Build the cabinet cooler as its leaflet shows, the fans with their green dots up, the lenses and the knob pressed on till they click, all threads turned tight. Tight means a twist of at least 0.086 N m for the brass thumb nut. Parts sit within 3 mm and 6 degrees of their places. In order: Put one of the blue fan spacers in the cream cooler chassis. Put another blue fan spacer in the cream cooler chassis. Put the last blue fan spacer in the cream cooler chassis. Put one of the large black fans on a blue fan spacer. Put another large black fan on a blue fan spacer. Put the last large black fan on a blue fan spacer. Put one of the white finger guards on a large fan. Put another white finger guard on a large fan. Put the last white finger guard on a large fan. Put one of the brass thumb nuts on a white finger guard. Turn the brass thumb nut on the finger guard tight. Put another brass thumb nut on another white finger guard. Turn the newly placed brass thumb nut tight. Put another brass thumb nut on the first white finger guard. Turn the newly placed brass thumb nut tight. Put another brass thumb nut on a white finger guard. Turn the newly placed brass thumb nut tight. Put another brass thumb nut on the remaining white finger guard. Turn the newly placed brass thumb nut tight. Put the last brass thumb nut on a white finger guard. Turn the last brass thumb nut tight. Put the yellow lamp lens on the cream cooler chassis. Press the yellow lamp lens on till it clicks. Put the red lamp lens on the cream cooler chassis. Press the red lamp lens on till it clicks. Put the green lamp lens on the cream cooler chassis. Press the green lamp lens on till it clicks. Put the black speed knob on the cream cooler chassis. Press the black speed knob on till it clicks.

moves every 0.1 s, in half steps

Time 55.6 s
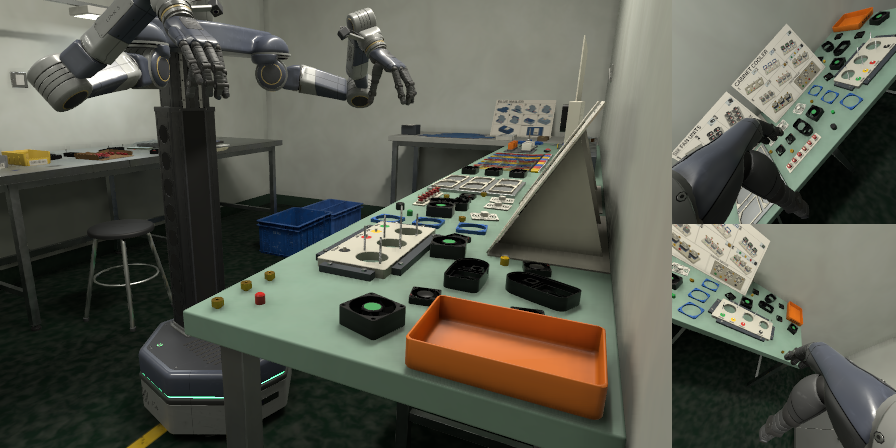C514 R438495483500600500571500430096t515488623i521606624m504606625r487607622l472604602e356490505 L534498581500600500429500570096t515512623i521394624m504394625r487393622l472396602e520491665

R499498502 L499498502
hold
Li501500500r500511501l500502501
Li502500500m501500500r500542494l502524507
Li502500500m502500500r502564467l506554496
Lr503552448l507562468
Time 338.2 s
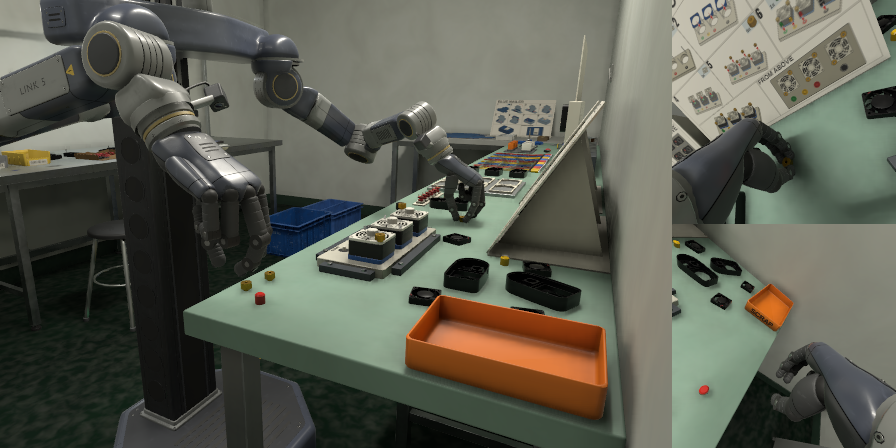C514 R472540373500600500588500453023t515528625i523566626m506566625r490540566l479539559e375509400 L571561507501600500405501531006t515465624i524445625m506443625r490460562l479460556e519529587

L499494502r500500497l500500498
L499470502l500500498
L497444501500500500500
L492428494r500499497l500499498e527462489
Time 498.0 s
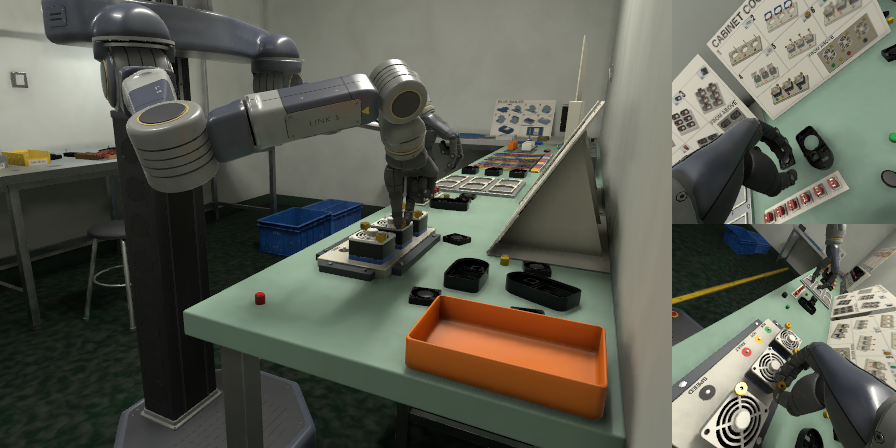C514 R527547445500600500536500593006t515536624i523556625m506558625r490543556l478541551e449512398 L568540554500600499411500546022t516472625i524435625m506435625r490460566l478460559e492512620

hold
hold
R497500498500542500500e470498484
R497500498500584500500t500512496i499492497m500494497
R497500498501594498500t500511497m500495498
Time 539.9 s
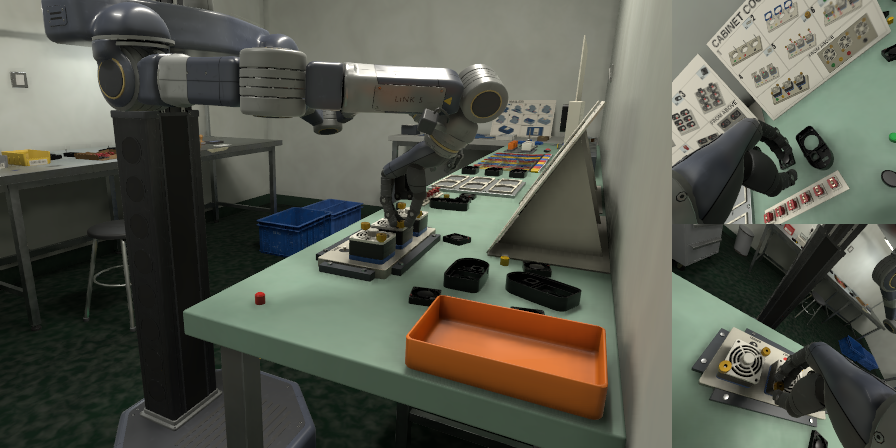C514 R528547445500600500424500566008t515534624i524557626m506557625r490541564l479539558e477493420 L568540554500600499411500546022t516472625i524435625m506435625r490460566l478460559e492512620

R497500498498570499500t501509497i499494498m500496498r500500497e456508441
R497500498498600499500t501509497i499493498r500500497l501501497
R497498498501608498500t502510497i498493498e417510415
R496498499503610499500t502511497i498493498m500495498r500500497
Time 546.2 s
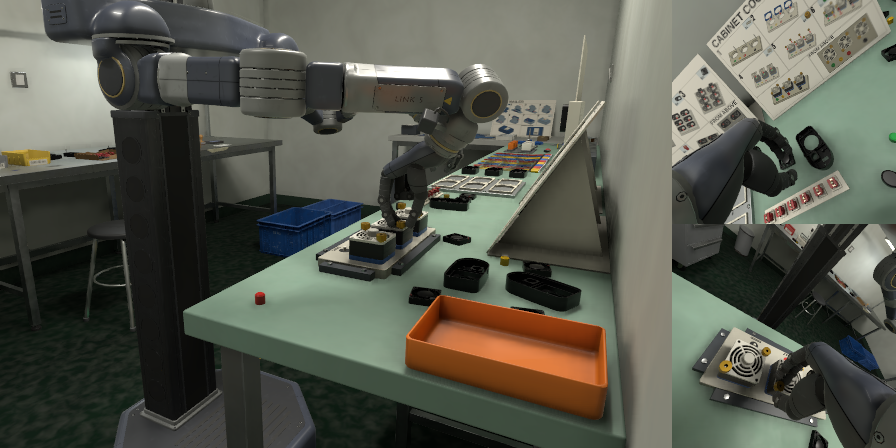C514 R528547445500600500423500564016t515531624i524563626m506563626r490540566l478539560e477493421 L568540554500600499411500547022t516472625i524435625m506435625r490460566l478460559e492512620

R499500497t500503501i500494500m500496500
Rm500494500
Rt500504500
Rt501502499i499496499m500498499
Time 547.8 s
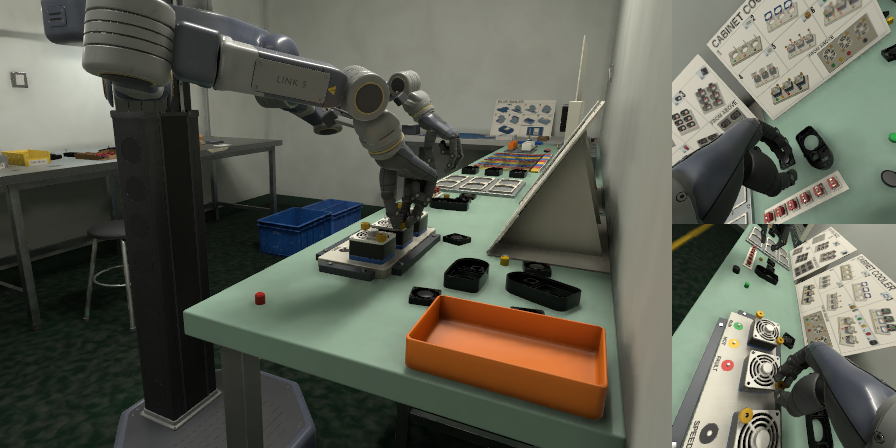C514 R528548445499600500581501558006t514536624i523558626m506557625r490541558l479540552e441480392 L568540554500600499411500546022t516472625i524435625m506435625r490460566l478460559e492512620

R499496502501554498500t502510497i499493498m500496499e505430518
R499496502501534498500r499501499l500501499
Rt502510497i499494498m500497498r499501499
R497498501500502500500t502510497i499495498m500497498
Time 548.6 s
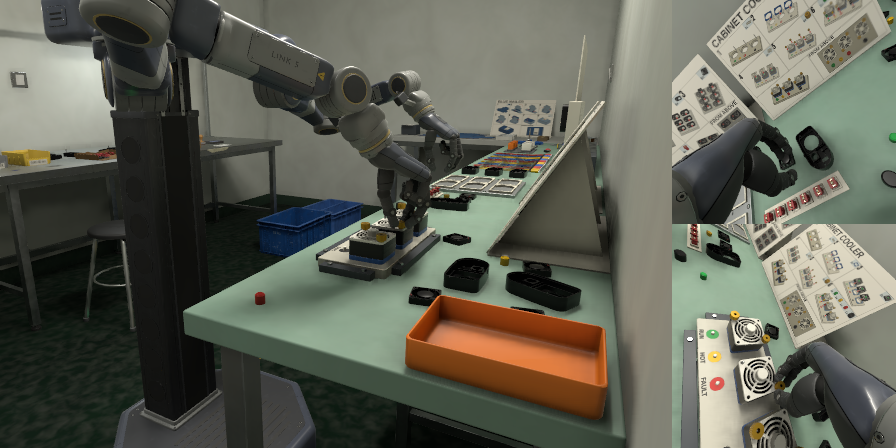C514 R528548445499600500596501527007t514535624i524557625m506558625r490543556l478542551e442469395 L568540554500600499411500546022t516472625i524435625m506435625r490460566l478460559e492512620

R496498502500558500500t502511497i498494498m500495498e518518502
R496498502500566500500t503515495i498492497m500493497e526548498
R499498502500584500500t504516494i498491496m500492496e550548512
R500498500498586499500
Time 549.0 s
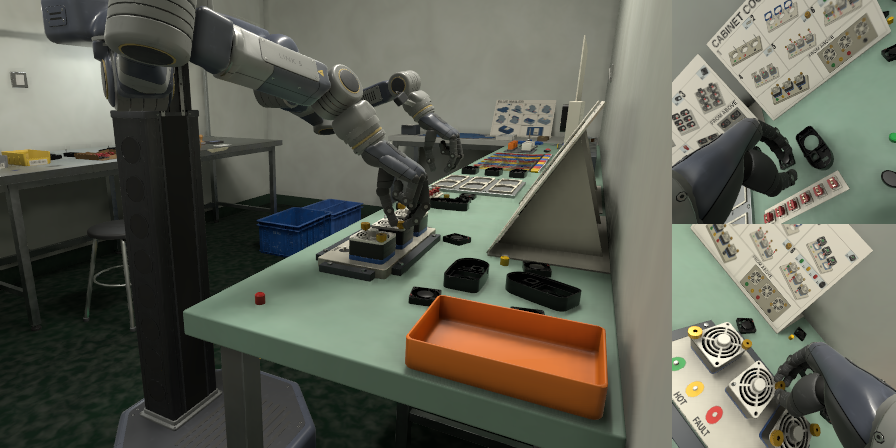C514 R528548445499600501597501476007t513536624i524557625m507559625r490543556l478542551e449477396 L568540554500600499411500546022t516472625i524435625m506435625r490460566l478460559e492512620

R497496501498552499500i498491497
R497496501t504517494
Rt505517494
hold
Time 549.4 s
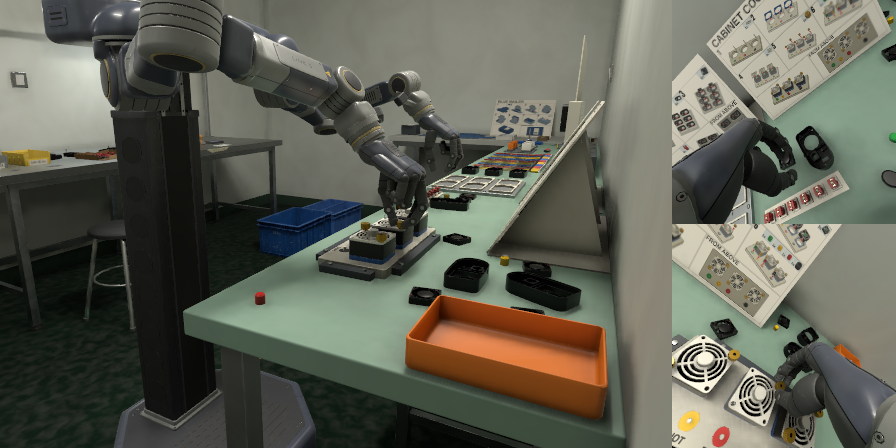C514 R528548445500600500589500454006t513536623i524557625m507558625r490543556l478542551e454477399 L568540554500600499411500547022t516472625i524435625m506435625r490460566l478460559e492512620

hold
Rt505516495
Rt505515495i498492497
hold
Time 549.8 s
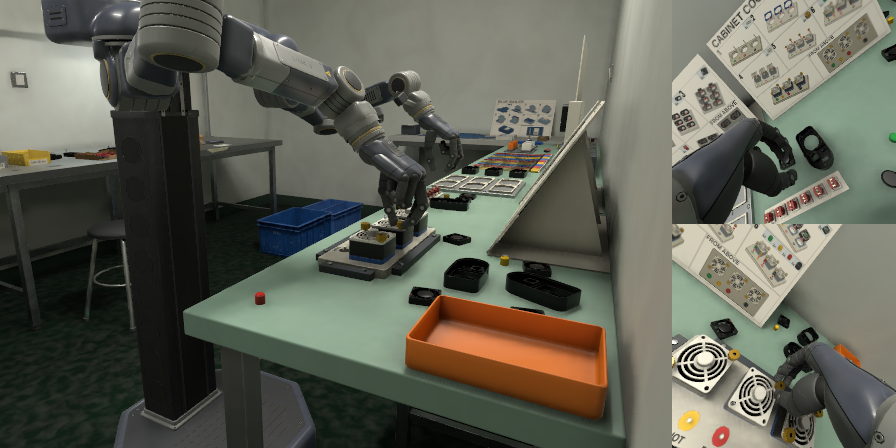C514 R528548445500600500589500454006t514536624i524557625m507558625r490543556l478542551e454477399 L568540554500600499411500546022t516472625i524435625m506435625r490460566l478460559e492512620

Rt504514495m499493497
hold
Ri498493497m499494497
R497496501500502500500t504513495
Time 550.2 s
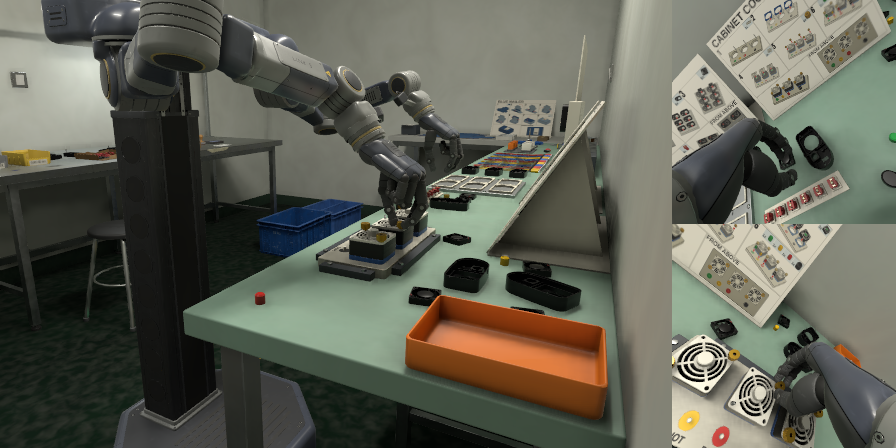C514 R528548445500600500589500455007t514536624i524557625m506558625r490543556l478542551e454477399 L568540554500600499411500546022t516472625i524435625m506435625r490460566l478460559e492512620

R499496502500534500500
R500496500500578500500t504514495i498492497m500493497e567502550
R500496500500604500500t505516494i498490497m500492497
R499496502498608499500t505519493i498490496m500492496e577518569
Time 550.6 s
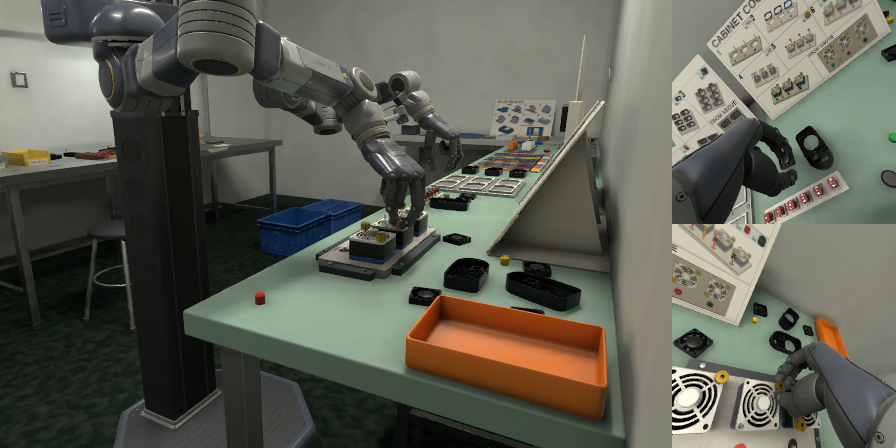C514 R528548445500600501557501418007t513536624i524557625m506559625r490543556l478542551e465479407 L568540554500600499411500546022t516472625i524435625m506435625r490460566l478460559e492512620

R497496501497578501500
R496496499499534502500t506517494i498491497
Rt505512496i498494498m499492497
Rt505510497i498495498m499493497
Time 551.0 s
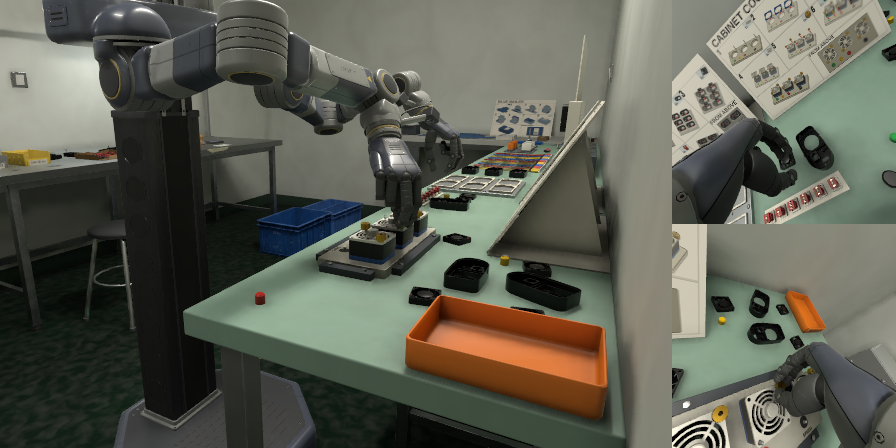C514 R528547446500600500525501403006t514537623i524557625m506559625r490543556l478542551e472481414 L568540554500600499411500547022t516472625i524435625m506435625r490460566l478460559e492512620

Ri498494498
Rt503508498i499495499m500495498
Rt501502499i500498499m500499499
Rt500499500i500501500m500501500
Rt500498500i500502500m500503500
Rt500497500i500503500m500504500
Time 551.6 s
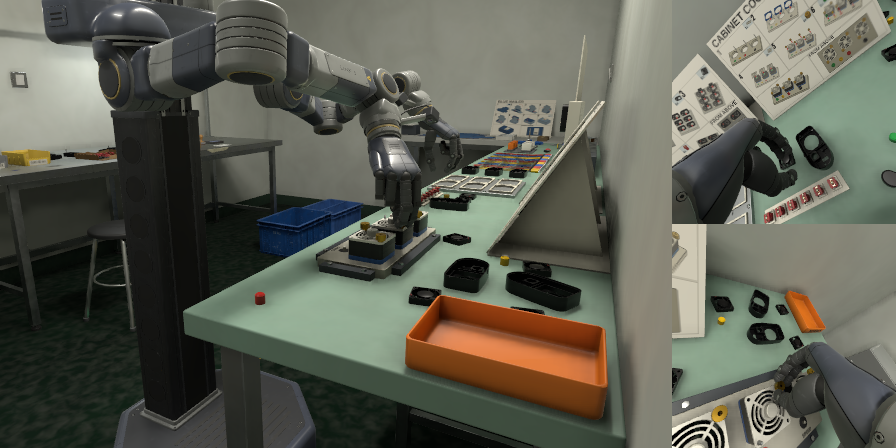C514 R528547446499600500525500403010t514535624i524558626m506561625r490543556l478542551e471481414 L568540554500600499411500546022t516472625i524435625m506435625r490460566l478460559e492512620

Rm500503500
Rt500499500m500501500
Ri500503500r500499501l500499501
R498500499500490500500t501499500r500500503
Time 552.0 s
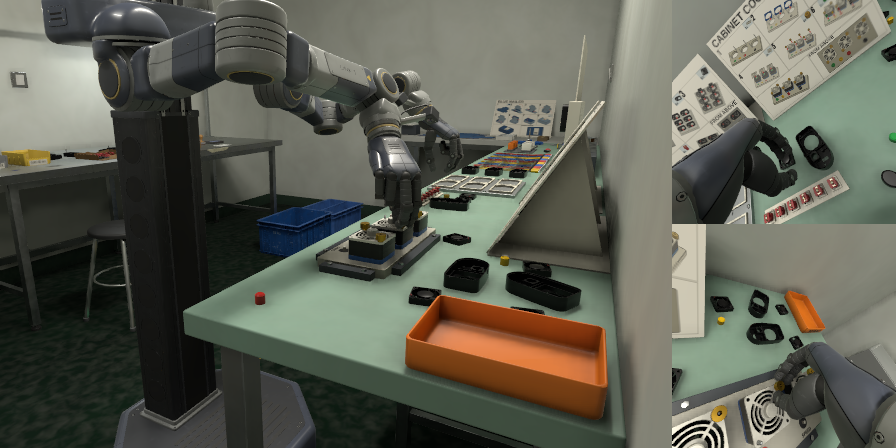C514 R528547446499600500526500403014t514533624i524562626m506563625r490543557l478541551e471481414 L568540554500600499411500547022t516472625i524435625m506435625r490460566l478460559e492512620

R498500499501448498500i499502500m501500500r500498506l500499504e470486470
R497500498501408498500t501498501r500499503
R494498498500394500500r500497504l501499506e421484432
R496498499501392498500r500498504e415490437
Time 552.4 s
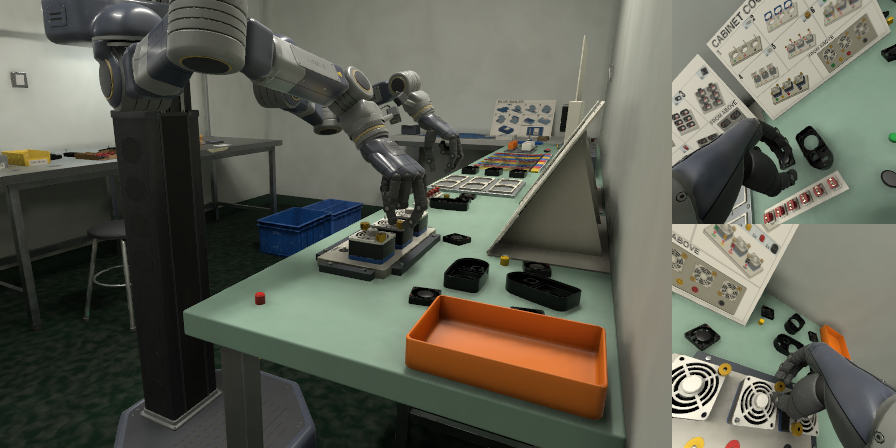C514 R528547445499600500580501440017t515531625i523563626m507563625r490540562l478540556e460478403 L567540554500600499411500547022t516472625i524435625m506435625r490460566l478460559e492512620

R497498501501400498500l501499504
R497498501501408498500e429492462
R497498501501416498500r500501501
R498496499501426498500r500501501l500500501e459500482
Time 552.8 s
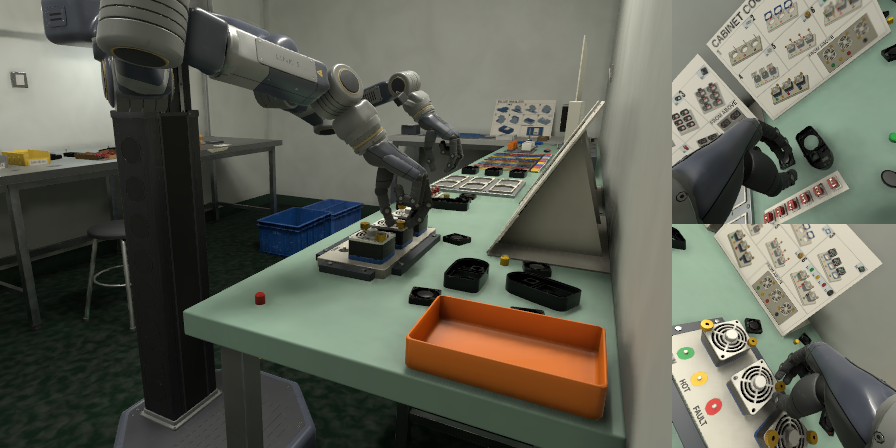C514 R527547445499600499600501504017t515531625i523563626m507563625r490540565l479539559e445476394 L568540554500600499411500546022t516472625i524435625m506435625r490460566l478460559e492512620

R498498499503432499500
R499498497503434499500r500500501
R501498498501434498500
R498498499501434498500e498590492
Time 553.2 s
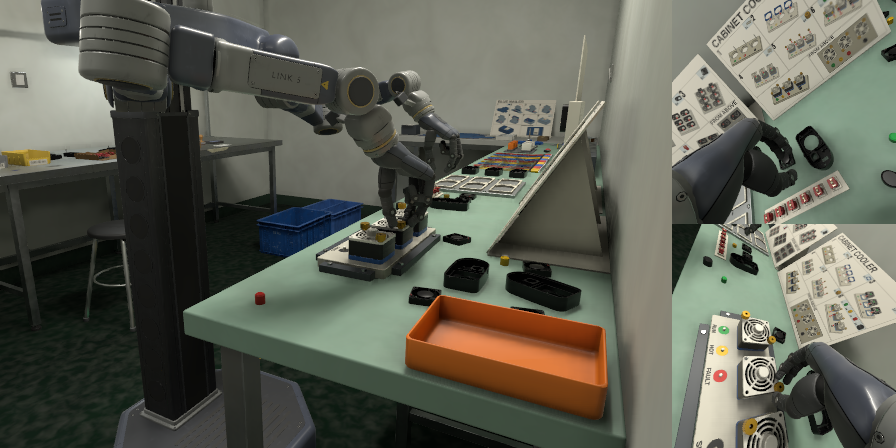C514 R528547445499600500586501551017t515531625i523563626m507563625r490540566l478539560e440483391 L568540554500600499411500546022t516472625i524435625m506435625r490460566l478460559e492512620

R498498499501430498500e514612505
R498498499500418500500e533612522
R498500499498410499500
R497502501500436500500
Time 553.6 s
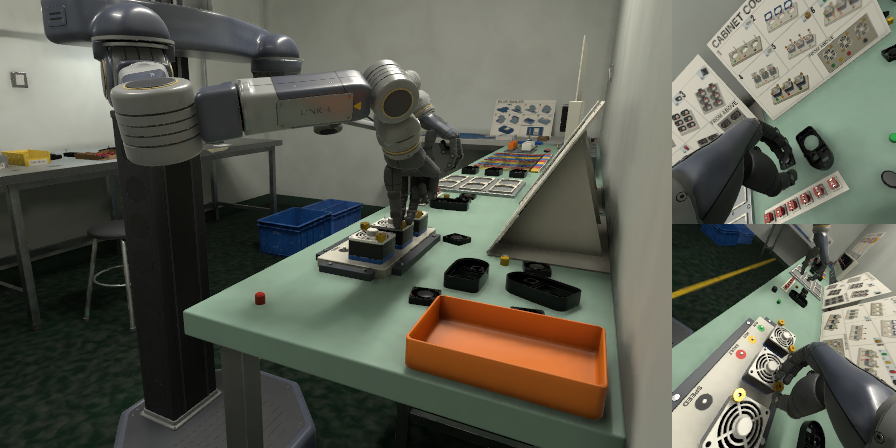C514 R528547445500600500542500591017t515531625i523563626m507563625r490540566l478539560e446504395 L568540554500600499411500546022t516472625i524435625m506435625r490460566l478460559e492512620

R497500501500474500500
hold
hold
hold
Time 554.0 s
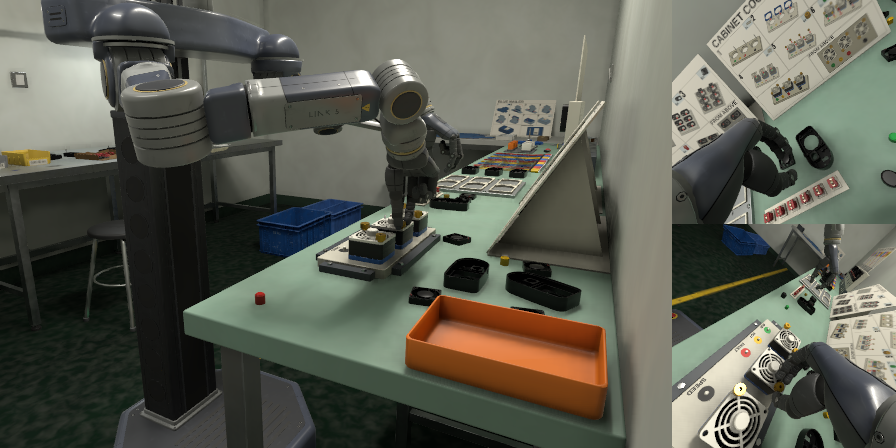C514 R528547445500600500537500593017t515531625i523563626m507563625r490540566l478539560e449505396 L568540554500600499411500546022t516472625i524435625m506435625r490460566l478460559e492512620

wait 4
R498500499
hold
hold
R498500499
Rt500505500i500495500m500496500
Rt500506500i500494500m500495500
Rt500506500i500494500m500495500
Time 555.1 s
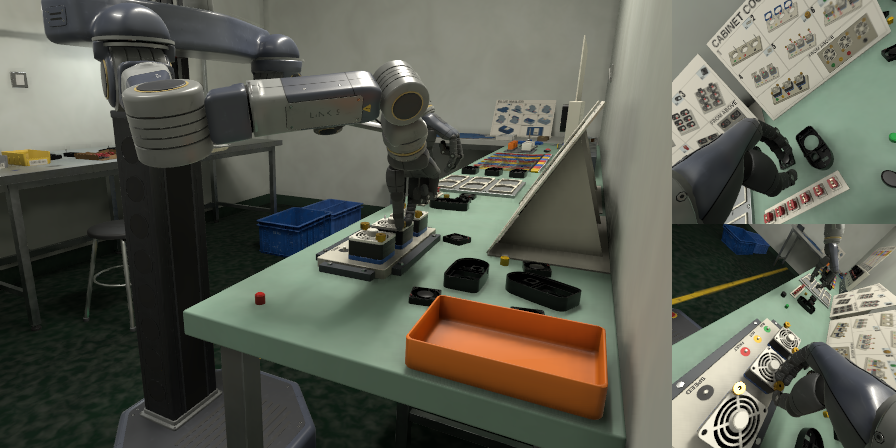C514 R528548445500600500537500593011t515533625i524560626m507560625r490540566l478539560e449505396 L568540554500600499411500546022t516472625i524435625m506435625r490460566l478460559e492512620

Rt500505498i500498499m500499499
Rt501513495i499495497m499497497r500501498l501500498
Rt502517493i498493496m499495496r500500497l501500497
R497500501500506500500i498492497m499495498
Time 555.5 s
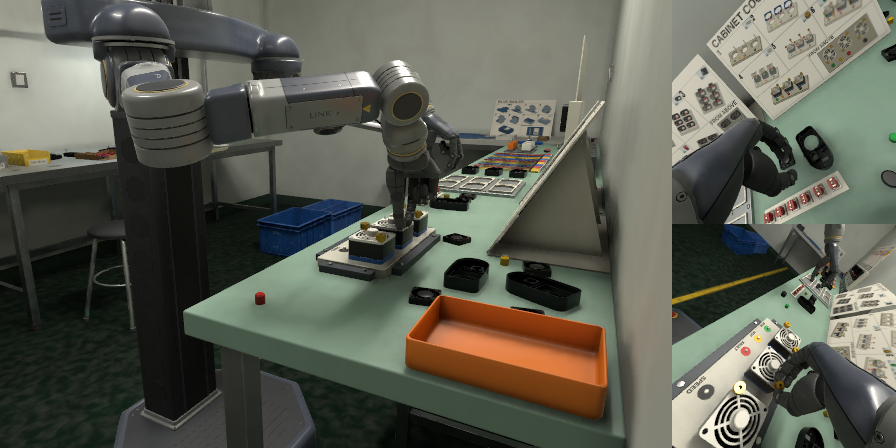C514 R528548444499600500537500593007t515536624i524559625m506557623r490540564l479539558e449505396 L568540554500600499411500547022t516472625i524435625m506435625r490460566l478460559e492512620

R497498501500540500500t502519492i498489496m500494498r500500497l501500497
R498498503498576499500t502520492r500500497
R498496503499588497500i498489496l500500498e454476476
R499496502501584498500t504517494i498491497r500500497l500500498
